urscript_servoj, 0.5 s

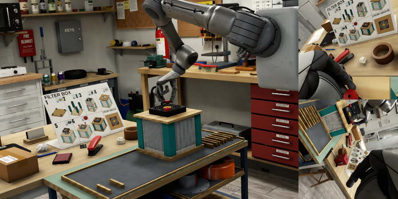R joints 19 68 6 94 104 -77 -87, 624 -522 341, 57 1 -82, 5 100 5, 25, tips 14 22 134, 16 80 135, 7 47 80, -11 43 71. L joints 107 30 -117 91 -105 67 -54, 634 74 231, 0 -1 -100, -80 -60 0, 18, tips 16 -33 133, 25 -67 135, 7 -68 134, -11 -46 60. Torso joints 801. Base. Camera -639 1319 617, 73 -65 -21, -67 -74 -7
servoj([0.3392, 1.1929, 0.1119, 1.6398, 1.8107, -1.3390, -1.5177]) # right
rq_move(194) # right
set_thumb([0.014, 0.022, 0.134]) # right
set_index([0.016, 0.080, 0.135]) # right
set_middle([0.007, 0.047, 0.080]) # right
set_ring([-0.011, 0.043, 0.071]) # right
servoj([1.8708, 0.5217, -2.0479, 1.5887, -1.8262, 1.1617, -0.9497]) # left
rq_move(210) # left
set_thumb([0.016, -0.033, 0.133]) # left
set_index([0.025, -0.067, 0.135]) # left
set_middle([0.007, -0.068, 0.134]) # left
set_ring([-0.011, -0.046, 0.060]) # left
set_torso([0.801])
set_base([0.000, 0.000, 0.0000])

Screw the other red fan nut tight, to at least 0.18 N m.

servoj([0.3390, 1.1930, 0.1118, 1.6414, 1.8102, -1.3385, -1.5163]) # right
rq_move(193) # right
set_thumb([0.014, 0.022, 0.135]) # right
set_index([0.016, 0.079, 0.135]) # right
set_ring([-0.011, 0.044, 0.070]) # right
servoj([1.8709, 0.5246, -2.0481, 1.5901, -1.8277, 1.1600, -0.9500]) # left
rq_move(196) # left
set_thumb([0.015, -0.029, 0.133]) # left
set_index([0.026, -0.071, 0.135]) # left
set_middle([0.007, -0.071, 0.135]) # left
set_base([0.000, 0.000, 0.0005])
